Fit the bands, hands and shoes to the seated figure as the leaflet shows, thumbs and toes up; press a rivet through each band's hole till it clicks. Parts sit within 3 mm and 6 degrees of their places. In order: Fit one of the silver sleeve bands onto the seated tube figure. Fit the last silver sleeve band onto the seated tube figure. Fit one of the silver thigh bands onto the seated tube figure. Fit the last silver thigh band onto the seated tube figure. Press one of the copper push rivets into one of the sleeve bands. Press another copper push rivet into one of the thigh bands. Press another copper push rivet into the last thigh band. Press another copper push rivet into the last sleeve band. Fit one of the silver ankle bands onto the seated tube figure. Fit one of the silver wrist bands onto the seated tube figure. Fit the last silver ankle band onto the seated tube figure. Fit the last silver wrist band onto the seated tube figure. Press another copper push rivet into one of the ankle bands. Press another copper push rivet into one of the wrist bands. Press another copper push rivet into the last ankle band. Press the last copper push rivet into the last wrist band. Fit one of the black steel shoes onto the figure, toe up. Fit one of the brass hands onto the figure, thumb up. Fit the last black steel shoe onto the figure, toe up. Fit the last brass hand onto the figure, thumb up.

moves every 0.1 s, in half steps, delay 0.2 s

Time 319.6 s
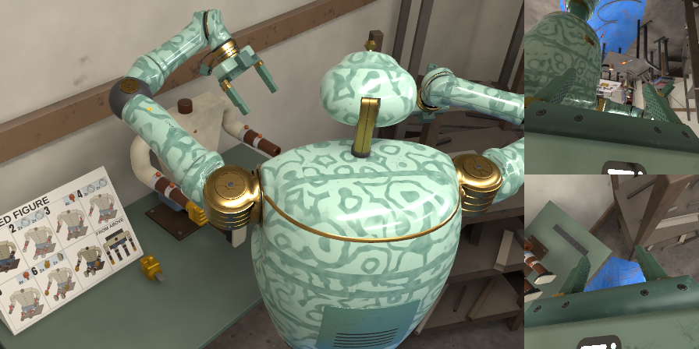C537 R604703580493578562599500511072e672669512 L502676550561569462557495582104e432652511

L469536494459458479500e454544449
L469534494459458479497
L467534496457458479500
L468534498457458479497
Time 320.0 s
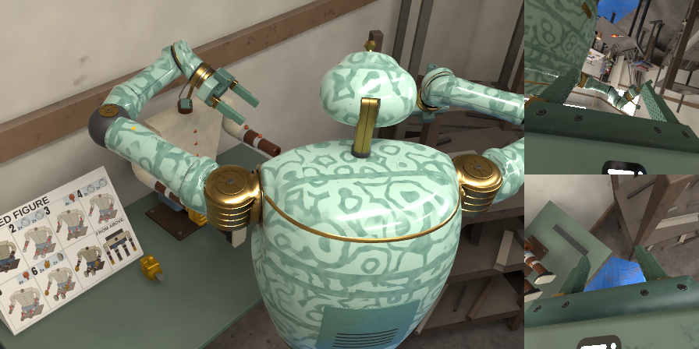C537 R604703580493578562599500511072e672669512 L495683549582546467529515594098e422663503

L468534500457460479500
L466532500459460479497
L466532502459458479500
L464534502457458479497
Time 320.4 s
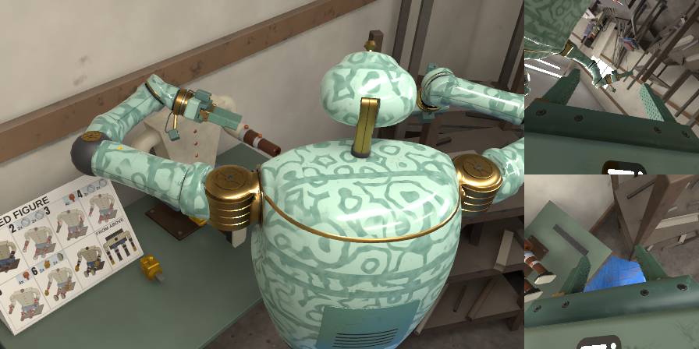C537 R604703580493578562599500511072e672669512 L488690549596524484505543590092e414672491

L464534502457458479500
L462534502457458479497
L462534502457460479500
L460534503457460479497
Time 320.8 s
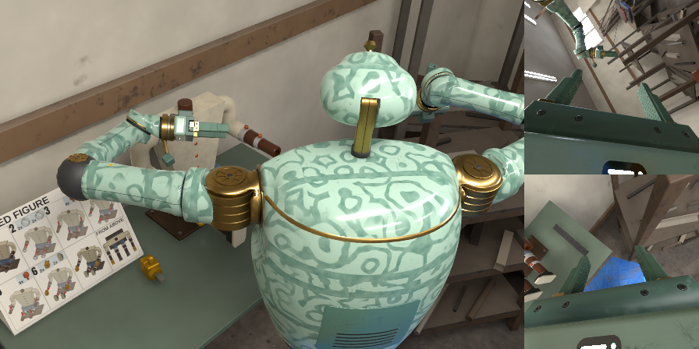C537 R604703580493578562599500511072e672669512 L481697550599508510488570570086e410677477

L460534503457460479500
L460536501457460479497
L458538501457460479500
L458538501457460479497
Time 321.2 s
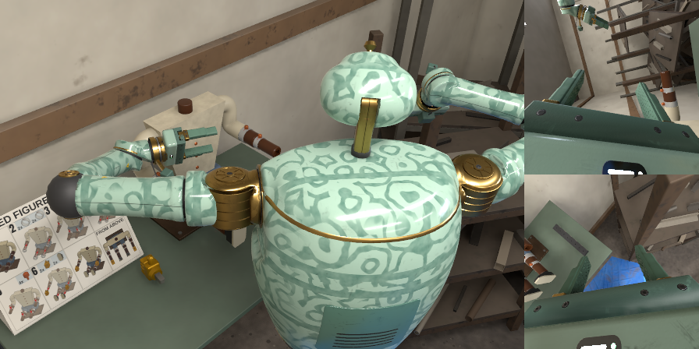C537 R604703580493578562599500511072e672669512 L472704551593500538484591539080e408678465

L458540499457460479500
L456540499457460479497
L455542497457460479500
L455544497455460477497e505494459
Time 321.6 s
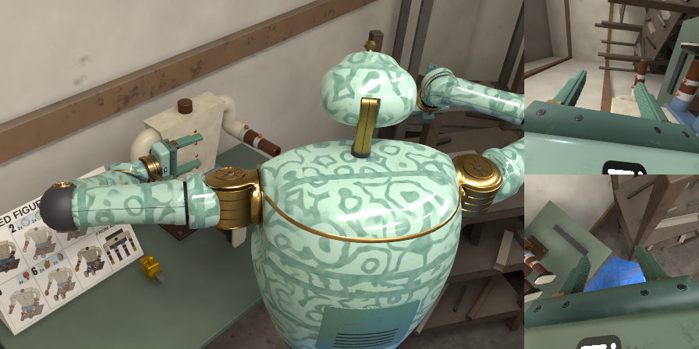C537 R604703580494578562599500511072e672669512 L463712551577503563493600504074e408677454

Re500502502 L455546495455462477500e506498461
L455546495457462477497
L455546495457460479500
L457548495455460479497
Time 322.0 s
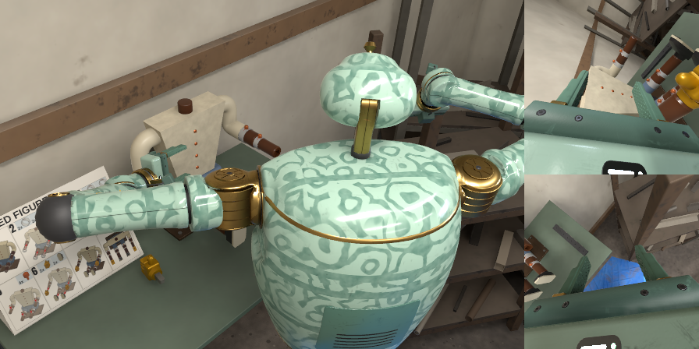C537 R604703580494578562599500511072e672669512 L453721551558516580513595471068e409676446

L457550495455462477500
L457550493457462477500
L457550493457460477500
L461550490457460477500
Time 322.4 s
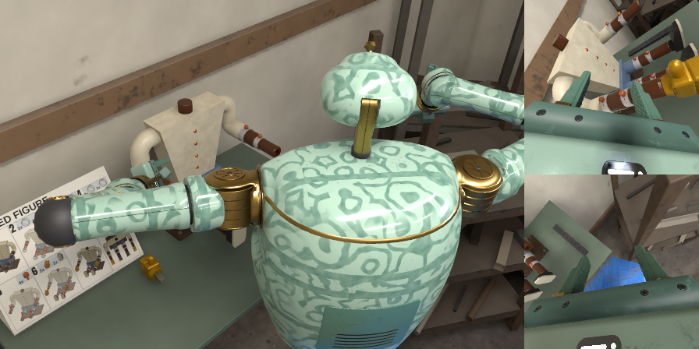C537 R604703580494578562599500511072e672669512 L443731549538536585540577450065e409675442

L463550490457460477500
L465552490457460479500
L466552488457460479500
L466552486457458479500
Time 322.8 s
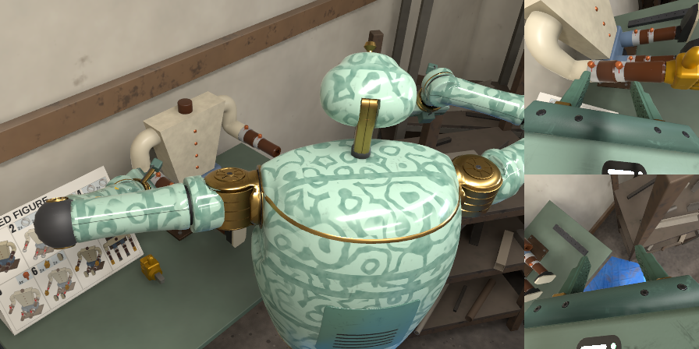C537 R604703580494578562599500511072e672669512 L435742548522558579567550445065e409675442

L468552486459458477500
L472552485459458479500
L476554485459458479500
L478554484459456479500
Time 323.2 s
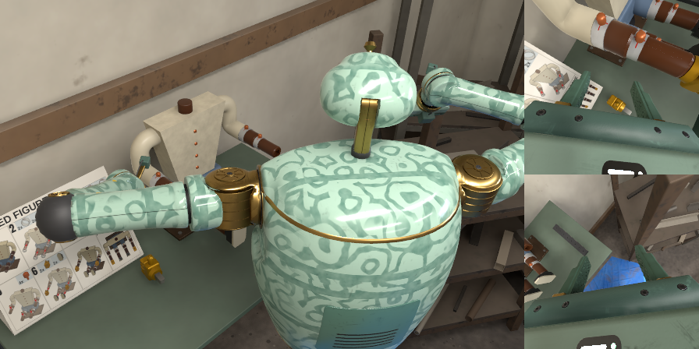C537 R604703580494578562599500511072e672669512 L428752545511577563588521458065e409676446

L478554484459456481500
L480554482458456483500
L484554482458456483500
L486552484460454485500
